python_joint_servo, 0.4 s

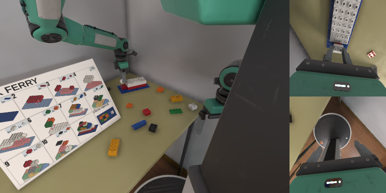R joints -37 16 -40 127 -12 -88 41, 124 -102 108, 0 0 -100, 0 -100 0, 110. L joints 46 29 -75 68 57 -69 -31, 608 221 72, 0 0 -100, -95 -32 0, 31. Torso joints 856. Base. Camera -204 190 491, 82 -11 -56, -12 -99 1
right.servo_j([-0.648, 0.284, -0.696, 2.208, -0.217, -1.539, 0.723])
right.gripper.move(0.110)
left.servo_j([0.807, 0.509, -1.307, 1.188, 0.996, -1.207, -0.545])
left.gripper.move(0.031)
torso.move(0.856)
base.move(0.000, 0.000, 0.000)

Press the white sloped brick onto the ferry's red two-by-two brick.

left.servo_j([0.790, 0.482, -1.306, 1.130, 0.992, -1.167, -0.572])
left.gripper.move(0.016)
